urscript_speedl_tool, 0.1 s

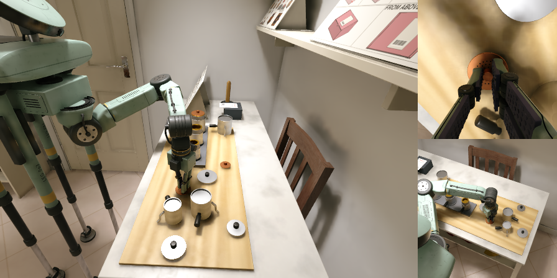R -82 547 573, 0 100 0, 88 0 -48, 12. Base. Camera 584, 1 52 86, 100 -3 0

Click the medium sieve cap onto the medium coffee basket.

speedl(in_tool([0.000, 0.000, 0.000, 0.00, 0.00, 0.00]), a=5)
rq_move(255)
set_base([0.000, 0.000, 0.00])
